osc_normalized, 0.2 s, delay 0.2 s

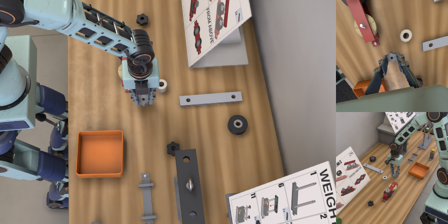R 417 -39 45, 0 0 -100, 100 -2 0, 29. Base. Camera 426 -569 1183, 5 39 -92, 100 -10 1

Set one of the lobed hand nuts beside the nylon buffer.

[0.001, -0.003, -0.018, 0.000, 0.000, 0.000, 0.72, 0.000, 0.000, 0.000]
